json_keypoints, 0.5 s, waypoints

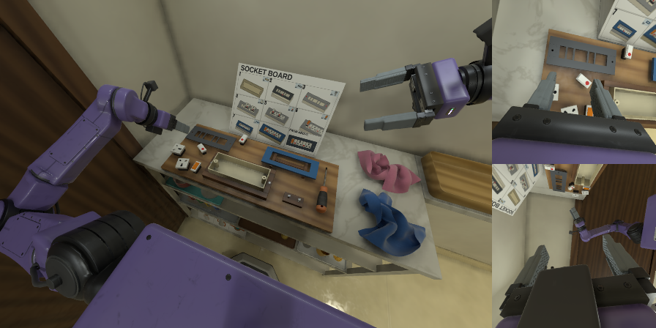R 498 -101 371, -8 89 -45, -94 -22 -25, 94. L 450 428 166, 57 -10 -82, -4 -99 10, 58. Base. Head 22 55. Camera 117 27 585, 53 21 -82, 37 -93 0
{"right": {"points": [508.2, -207.1, 425.6, 552.2, -88.2, 385.8, 444.7, -112.9, 356.7]}, "left": {"points": [381.2, 439.8, 263.6, 448.1, 388.8, 169.6, 451.1, 466.3, 162.0]}, "base": [0.0, 0.0, 0.000], "head": [0.383, 0.960]}

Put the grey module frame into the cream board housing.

{"right": {"points": [509.1, -207.1, 425.4, 552.9, -88.1, 385.7, 445.5, -112.8, 356.7]}, "left": {"points": [509.5, 389.6, 175.7, 552.5, 350.4, 63.8, 552.8, 428.4, 63.7]}}
